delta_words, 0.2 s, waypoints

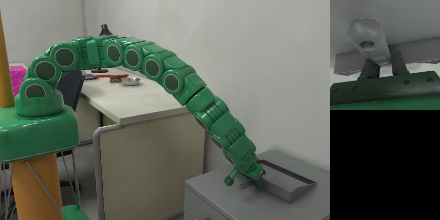R 352 558 890, 48 80 37, -61 0 79, 26. Camera 1188, 0 30 96, 100 -1 0

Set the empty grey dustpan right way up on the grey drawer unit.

R left 1 down 1 away 1 tipaway 0 open 31
